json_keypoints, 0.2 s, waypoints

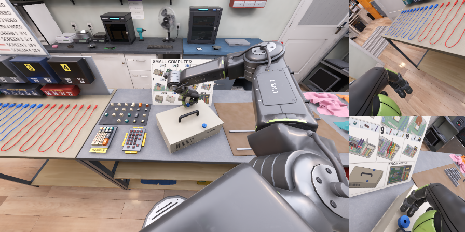R 503 -346 113, 0 0 -100, 11 -99 0, 27, tips 15 26 124, 24 68 125, 6 68 125, -10 41 65, -22 40 58. L 346 469 218, 0 0 -100, -82 -57 0, 39, tips 15 -20 124, 23 -74 126, 6 -74 125, -10 -40 66, -21 -39 60. Base. Head -28 48. Camera 92 -35 572, 59 -31 -74, -47 -88 0
{"right": {"points": [503.8, -345.5, 233.1, 500.7, -322.5, 113.0, 506.1, -369.2, 113.1], "thumb": [14.9, 25.9, 124.1], "index": [24.2, 67.9, 125.1], "middle": [5.9, 67.8, 125.0], "ring": [-9.8, 41.2, 64.5], "little": [-21.6, 39.8, 58.3]}, "left": {"points": [345.8, 469.1, 338.4, 321.3, 452.1, 218.4, 370.1, 486.1, 218.4], "thumb": [14.9, -19.7, 124.1], "index": [23.2, -74.0, 125.7], "middle": [5.8, -74.4, 125.5], "ring": [-9.9, -39.9, 65.9], "little": [-21.4, -39.2, 59.5]}, "base": [0.0, 0.0, 0.000], "head": [-0.487, 0.837]}

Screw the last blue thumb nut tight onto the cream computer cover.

{"right": {"points": [503.5, -345.9, 232.4, 491.4, -325.6, 112.5, 515.1, -366.2, 112.4], "thumb": [14.8, 26.1, 124.1], "index": [24.2, 68.2, 125.0], "middle": [6.0, 68.0, 125.0], "ring": [-9.8, 40.2, 65.6], "little": [-21.7, 39.8, 59.0]}, "left": {"points": [345.6, 468.6, 338.5, 321.1, 451.7, 218.5, 369.9, 485.8, 218.5], "thumb": [15.0, -19.5, 124.1], "middle": [5.9, -74.3, 125.5], "ring": [-10.0, -40.7, 65.2], "little": [-21.0, -39.3, 59.0]}, "base": [0.0, -0.1, 0.000]}
